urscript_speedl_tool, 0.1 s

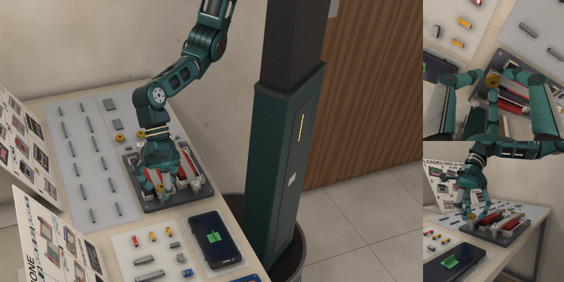R -100 963 988, 0 100 0, -37 0 93, 43, tips 0 -30 152, 26 15 152, -26 15 152. Base. Camera 1030, 2 63 77, 100 -3 0

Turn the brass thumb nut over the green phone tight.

speedl(in_tool([0.000, 0.000, 0.000, 0.00, 0.00, 0.00]), a=5)
rq_move(179)
set_thumb([0.000, 0.000, 0.000])
set_index([0.000, 0.000, 0.000])
set_middle([0.000, 0.000, 0.000])
set_base([0.000, 0.000, 0.00])
